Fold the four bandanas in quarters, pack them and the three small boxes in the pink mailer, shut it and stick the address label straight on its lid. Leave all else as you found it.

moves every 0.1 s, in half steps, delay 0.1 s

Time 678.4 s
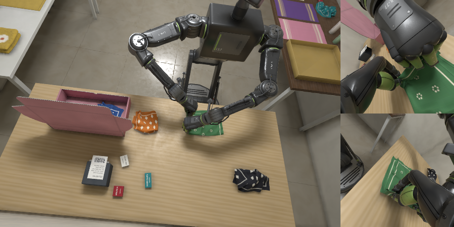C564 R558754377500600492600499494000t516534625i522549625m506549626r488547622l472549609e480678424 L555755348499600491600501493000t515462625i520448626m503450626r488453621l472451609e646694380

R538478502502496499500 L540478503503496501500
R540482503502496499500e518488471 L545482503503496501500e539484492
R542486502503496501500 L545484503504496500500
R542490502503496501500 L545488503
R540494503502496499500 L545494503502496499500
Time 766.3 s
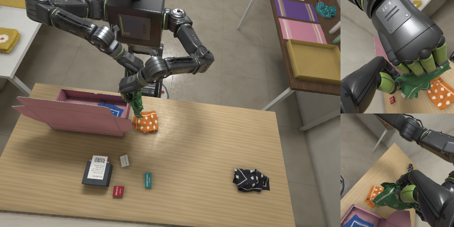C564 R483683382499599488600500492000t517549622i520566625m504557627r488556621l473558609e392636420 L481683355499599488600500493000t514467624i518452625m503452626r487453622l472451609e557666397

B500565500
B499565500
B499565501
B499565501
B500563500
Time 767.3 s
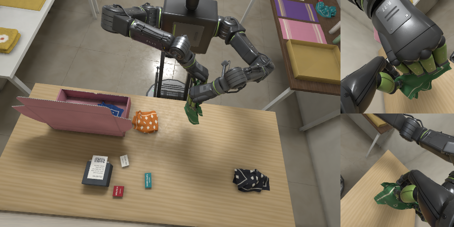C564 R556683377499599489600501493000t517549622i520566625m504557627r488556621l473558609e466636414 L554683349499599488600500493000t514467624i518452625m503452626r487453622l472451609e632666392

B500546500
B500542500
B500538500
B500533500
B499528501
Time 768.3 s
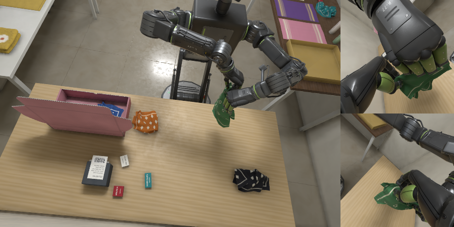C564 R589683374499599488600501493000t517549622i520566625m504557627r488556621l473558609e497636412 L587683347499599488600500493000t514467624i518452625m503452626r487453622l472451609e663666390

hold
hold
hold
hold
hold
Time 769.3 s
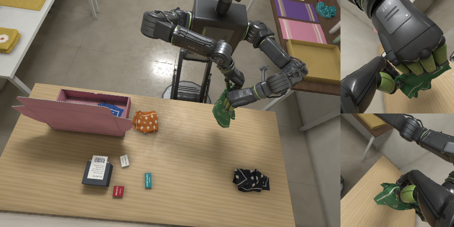C564 R589683374499599488600500493000t517549622i520566625m504557627r488556621l473558609e497636411 L587683347499599488600500493000t514467624i518452625m503452626r487453622l472451609e663666390

hold
hold
Lt502485495i502506497m501501498r500496501l499496501
Lt501498498i503489502m500489500r499485501l498489501
Lt501509500i502482501m500480500r499477500l500478500
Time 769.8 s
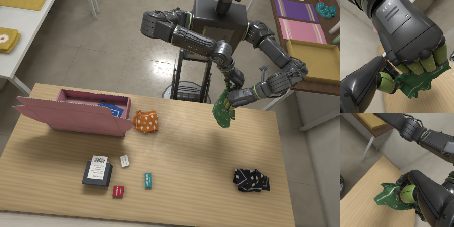C564 R589683374499599488600500493000t517549622i520566625m504557627r488556621l473558609e497636411 L587683347499599488600500493001t514467624i519452625m503452626r487452622l472450610e663666390

Lt500514501i500480500m501476501r500483500
Li500485500m501485500r502492499l501489499
Lt500506501i500491500r501494499l501494499
Li500497500
Ll501497500
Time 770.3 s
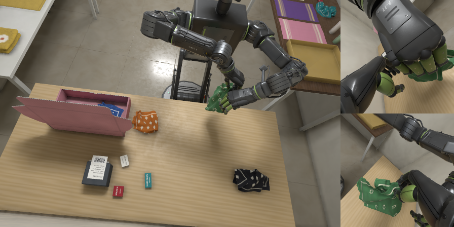C564 R589683374499599489600500493000t517549622i520566625m504557627r488556621l473558609e497636411 L587683347499599488600500493036t515479624i521429626m504427626r488431622l472428609e663666390

hold
Lt500499500
hold
hold
hold
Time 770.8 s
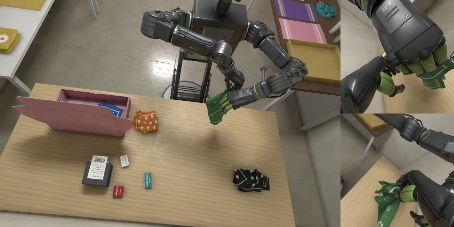C564 R589683374499599488600500493000t517549622i520566625m504557627r488556621l473558609e497636411 L587683347499599488600500493036t515479625i521428626m504427625r487427621l472425609e663666390

hold
hold
hold
hold
hold
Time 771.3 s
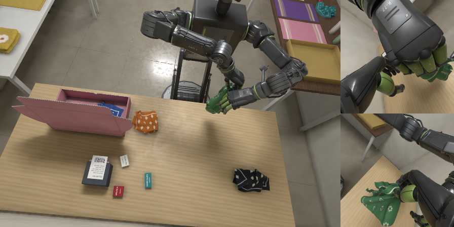C564 R589683374499599488600500493000t517549622i520566625m504557627r488556621l473558609e497636411 L587683347499599488600500493036t515478625i521428626m504427625r487427621l472425609e663666390

R494492501500506500500 L512492498500492500500t500499500i500501500m500501500r500501500l500501500
R487486498501512497500 L528486489503484501500
R484478495501518497500 L543482483504478503500
R480474493501522497500 L550482479504472503500
R479474491503524496500 L551484481504470503500
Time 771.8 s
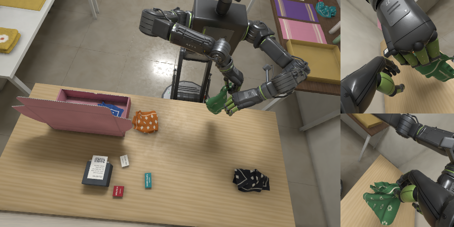C564 R587680373499599489598499483000t517549622i520566625m504557627r488556621l473558609e495633415 L594680344500600490600501507034t515478625i521429626m504428625r487428621l472426609e668665392

R481476490503524496500 L547486485505470504500
R483476489501522497500 L540492489507472505500
R483478491500520496500e495482519 L536496494513474507500
R485478490499520494500 L535500497517478509500
R486480492499520494500 L533504498517480511500
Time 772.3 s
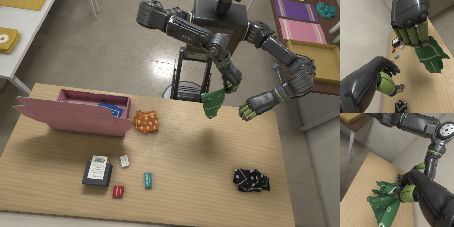C564 R582674370501600491592496462000t517549622i520566625m504557627r488556621l473558609e493629420 L606678340496600499594504533034t515478625i521429626m504428625r487428621l472426609e676666395

R486482492499520494500 L533506498517478511500e524508514
R488482491496518493500 L531508499518478513500
R488482491496518493500 L531510499518478513500
R488482491499520494500 L529512498518478513500
R487482489499520494500 L526514497518480513500
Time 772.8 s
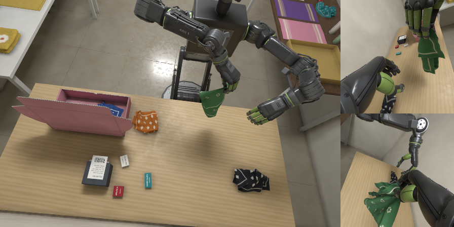C564 R579670367505599489585490448000t517549622i520566625m504557627r488556621l473558609e491626423 L614680340485598512586507551034t515478625i521429626m504428625r487428621l472426609e681669398

R489482488498518492500 L526516497517480511500
R490484490496518493500 L524516498517478511500
R488484491497520495500e505480518 L522516499518478513500
R491482491499520494500e507480517 L519516501518480513500
R491484491499518494500e508484514 L516518500517478511500
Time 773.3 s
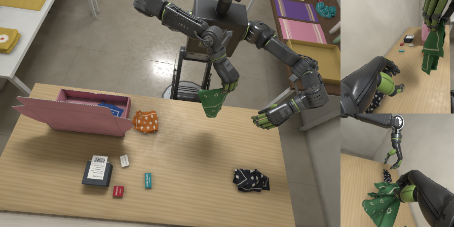C564 R577666363508599486573484433000t517549622i520566625m504557627r488556621l473558609e491623428 L621685339469592525573506568034t515478625i521429626m504428625r487428621l472426609e686673402

R490484490499518494500 L512520500517478511500
R490482490496520493500 L508518502517480514500
R490482490496520493500 L505518502515480515500
R491484491495520496500 L502518503514480517500
R491482491495522498500 L500520504512480521500
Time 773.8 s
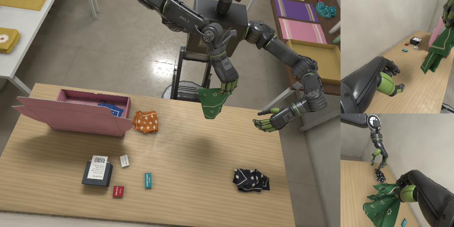C564 R575662359512598483558479421000t517549622i520566625m504557627r488556621l473558609e493618432 L624690339453582531558502582034t515478625i521429626m504428625r487428621l472426609e691678406

R492482490495522498500 L501522506508482523500
R492482490495522498500e515490503 L500522509508482523500
R491484489495524498500e509498495 L498522508508480523500
R491484489495524498500e510498494 L496524509508480523500
R492484490495522498500e512498493 L494528510508482523500
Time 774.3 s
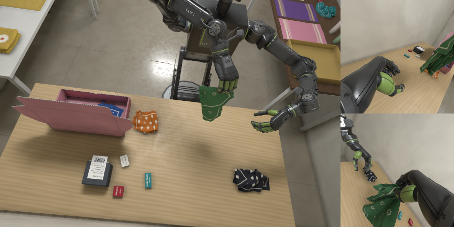C564 R573657355508597476537474411000t517549622i520566625m504557627r488556621l473558609e497614435 L623697340430566527539504592034t515478625i521429626m504428625r487428621l472426609e699686416

R492482490494522497500e512498493 L493528513508482523500
R492484490494524497500e520494498 L492528514508480523500
R492484490495524498500 L490528515508480523500
R494482490495522498500e523492496 L487528514508482523500e513512527
R494482490495522498500e519498489 L484530513508482523500
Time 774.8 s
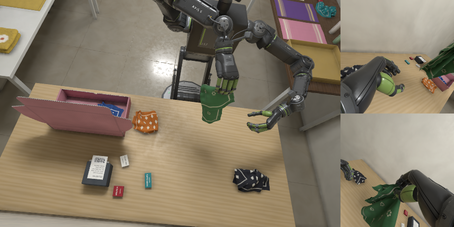C564 R571654351505595470518469407000t517549622i520566625m504557627r488556621l473558609e501612435 L621704342414548518523503597034t515478625i521429626m504428625r487428621l472426609e703691423

R492486490495522498500 L481532515507482521500
R493490492496518497500 L483526514505486518500
R496490497497512499500 L487514510504490511500
R497492499 L494506506503494505500
hold
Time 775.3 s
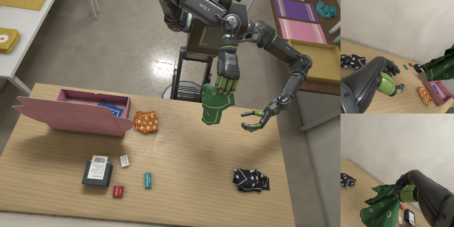C564 R570651348500594466502466406000t517549622i520566625m504557627r488556621l473558609e506611434 L617711344405532508508500600034t515478625i521429626m504428625r487428621l472426609e705695428

hold
hold
hold
hold
R496498505 L495496503
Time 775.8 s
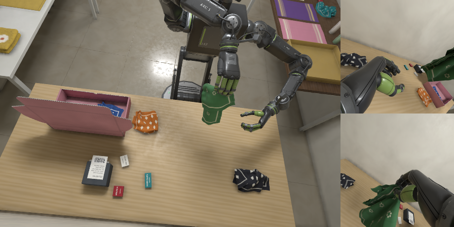C564 R570650348500594466501466406000t517549622i520566625m504557627r488556621l473558609e506611434 L617711344405531507507500600034t515478625i521429626m504428625r487428621l472426609e706695428

R496498505
hold
hold
hold
hold
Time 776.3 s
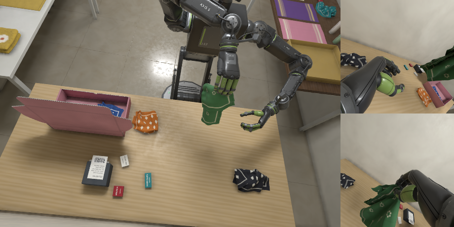C564 R570650348500594466501466406000t517549622i520566625m504557627r488556621l473558609e506611434 L617711344405531507507500600034t515478625i521429626m504428625r487428621l472426609e705695428

hold
hold
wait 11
L494496501t500498500i500502500m500501500r500501500l500501500
L482490496499500503500t500495499r500502500l500502500
L467482493498500505500t500491498i500505499m500502499
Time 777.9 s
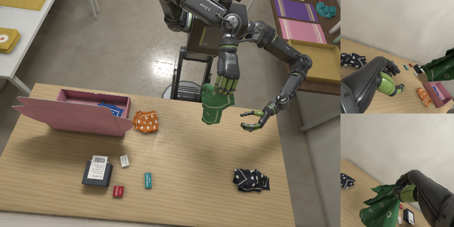C564 R570650348500594466501466406000t517549622i520566625m504557627r488556621l473558609e506611434 L616711344405531507507500600032t515477625i521430626m504429625r487428621l472426609e705695427

L450474489500500509500t499500500i500501500m500502500
L438466484501500511500i500499500
L433464482501500511500t500504501
L436466483501500511500
L449472487500500509500
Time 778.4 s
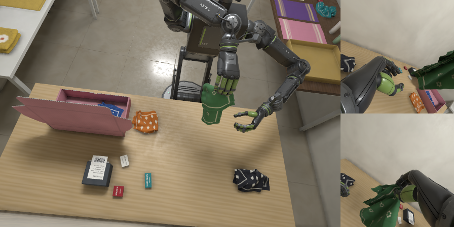C564 R570651348500594466501466406000t517549622i520566625m504557627r488556621l473558609e506611434 L601703340403522508508500600029t515475624i521431625m504431625r487430621l472428609e698695416

L467480493499500507500
L483488498
hold
hold
hold
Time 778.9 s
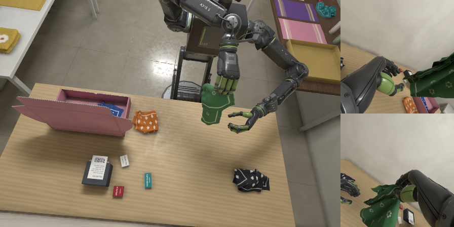C564 R570650348500594466501466406000t517549622i520566625m504557627r488556621l473558609e506611434 L595699338402517508508500600029t515475625i521431625m504431625r487430621l472428609e695695413

hold
hold
hold
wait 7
L488498500i500501500m500501500r500501500l500501500
L478498498
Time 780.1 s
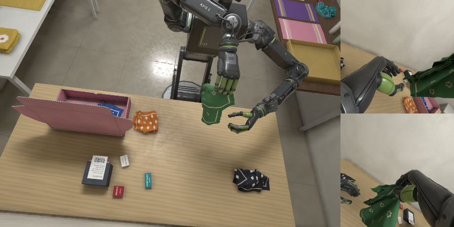C564 R570650348500594466501466406000t517549622i520566625m504557627r488556621l473558609e506611434 L595699338402517508508500600029t515475625i521431625m504431625r487430621l472428609e695695413

L469500494l500501500
L462500494
L460502497
L462500501
L463502503
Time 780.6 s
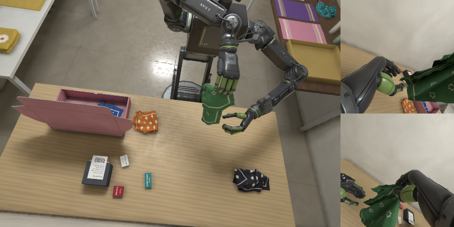C564 R570651348500594466501466406000t517549622i520566625m504557627r488556621l473558609e506611434 L587700336402517508508500600028t515475625i521432625m504432625r487431621l472429609e691693408

L462502505
L471502505
L480502504
L489500501
L495498503
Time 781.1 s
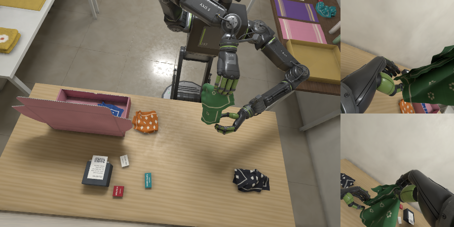C564 R570650348500594466501466406000t517549622i520566625m504557627r488556621l473558609e506611434 L578702336402517508508500600028t515475625i521432625m504432625r487431621l472429609e686687402

hold
hold
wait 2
Lt500498500i500501500m500501500l500501500
L497498502t500495500i500505500m500505500r500504500l500505500
L495498503t500495500
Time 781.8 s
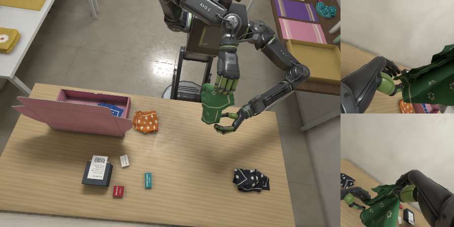C564 R570650348500594466501466406000t517549622i520566625m504557627r488556621l473558609e506611434 L578701336402517508508500600027t515474625i521432625m504432625r487431621l472429609e686686402

L493496504t500495500i500505500m500505500r500504500l500505500
L493496504t500495500i500505500m500505500r500504500l500506500
Lt500495500i500505500m500505500r500504500l500506500
Lt500495500i500505500m500505500r500504500l500506500
Lt500495500i500505500m500505500r500504500l501506500
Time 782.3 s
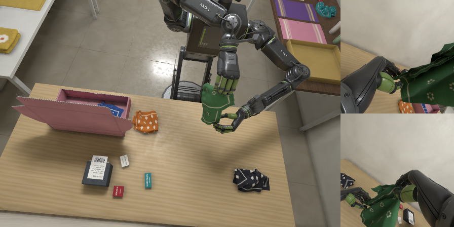C564 R570650348500594466501466406000t517549622i520566625m504557627r488556621l473558609e506611434 L577701336402517508508500600011t515466625i521440626m504441625r487438621l472439609e686685402

Lt500495500i500506500m500505500r500504500l501506500
Lt500495500i500506500m500505500r500504500l500506500
Lt500495500i500506500m500505500r500504500
Lt500496499i500504499m500502500r500509500l500506500
Lt501485494i499510496m500504498r500510500
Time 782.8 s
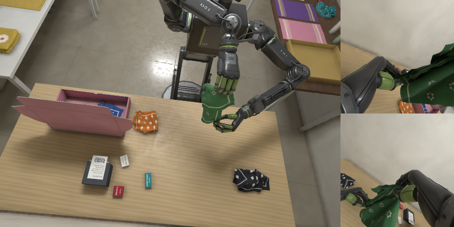C564 R570650348500594466501466406000t517549622i520566625m504557627r488556621l473558609e506611434 L577701336402517508508500600000t515461625i521447626m504448626r487444621l472447610e686685402

Lt502475490i499515494m500506497
Lt503473488i499516493m500507496
hold
hold
Li494514494
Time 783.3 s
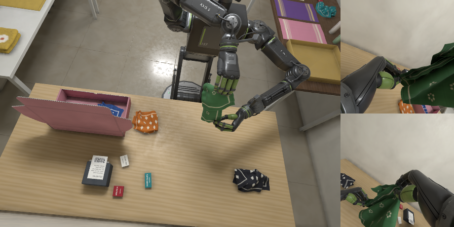C564 R570650348500594466501466406000t517549622i520566625m504557627r488556621l473558609e506611434 L577701336402517508508500600000t516454623i526449626m504450624r487453621l472451610e686685402

hold
hold
hold
Li496516493m501505498
hold
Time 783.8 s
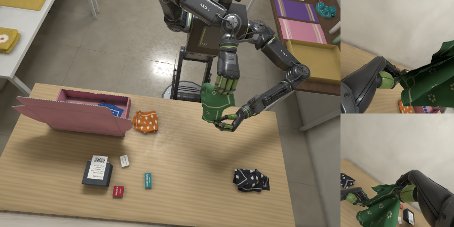C564 R570650348500594466501466406000t517549622i520566625m504557627r488556621l473558609e506611434 L577701336402517508508500600000t514453623i523448626m503451624r487453621l472451610e686685402

hold
R489502504502500495500 L509488504498500492500
R477506504504500491500 L522476506496498484500
R468510504505498488500 L531464510494498476500t504480490
R462514505506496485500 L538458511492498470500
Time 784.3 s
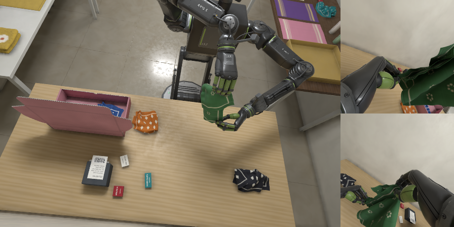C564 R568651348503594467500467406000t517549622i520566625m504557627r488556621l473558609e503612434 L580699337403522507507501600000t514453623i522447626m504450624r487453621l472451610e687677402

R461516503506496485500 L538454511491500468500
R465516503507498484500 L535452510491500468500
R470520503507498484500 L533454509493498467500
R474520503506498483500 L526454510494498469500
R479520503505498484500e469520501 L519452510492498470500m501506497
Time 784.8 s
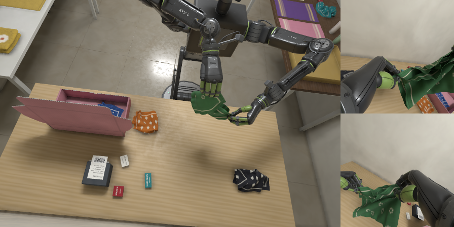C564 R559657349519595474498473404000t517549622i520566625m504557627r488556621l473558609e488620434 L591688339414551503507506600000t514453622i522447626m504450625r487453621l472451610e687643412

R483522503505498484500e473520501 L513452511490498469500e461410537
R488524502505498481500e471524498 L510452513490496469500e453410540
R487528501505498481500 L508452514490496469500e464432538
R487528501505500481500 L504452511488496470500e473450533
R489530501504500479500 L506452510488494470500e475458532
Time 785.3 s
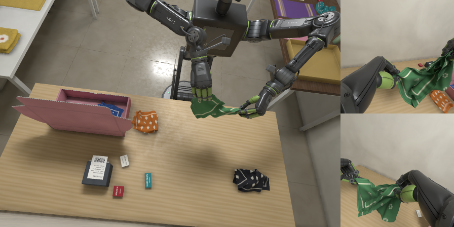C564 R556664349536591479496479402000t517549622i520566625m504557627r488556621l473558609e480626434 L595676342432573495507513599000t515452622i522446627m504450625r487453621l472451610e678622423

R493530499504498479500 L506452510488494470500e475462530
R494532501505498481500 L502452512488496470500e480470525
R494532501505500481500 L500452512489496472500e481476520
R496532500504500479500 L500454512491494471500e481482515
R501532497506498478500 L495456512491494471500e478482510
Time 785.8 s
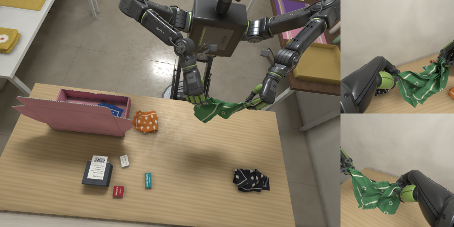C564 R554672349553583483493485401000t517549622i520567625m504557627r488556621l473558609e473634433 L597664344455588483507522597000t515452622i522445627m504450624r487453621l472451610e672614430

R505532497508498477500 L492458511489494472500e474482507
R514530497508498477500 L490458510489492472500e470482503
R525532495508498477500 L488460511491490471500e464484502
R534532495508498477500 L484460509489492472500e460484497
R536532494508498477500 L483464510489492472500e461486496
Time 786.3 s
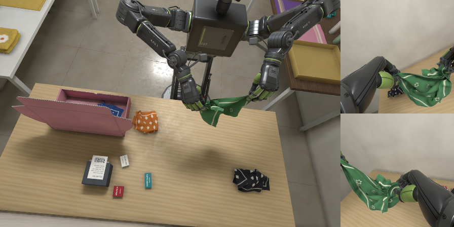C564 R559681348570571490492494400000t517549622i520567625m504557627r488556621l473558609e472641428 L595653345482594472506530595000t515452622i522445627m504450624r487453621l472451610e664609432

R531524494507500480500 L486470508492494477500e467490493
R523516496505500488500 L490480506495496487500e476494495
R514506501502500495500 L496490505497498495500e486498496
L500496504499500498500e495500496
R502498503
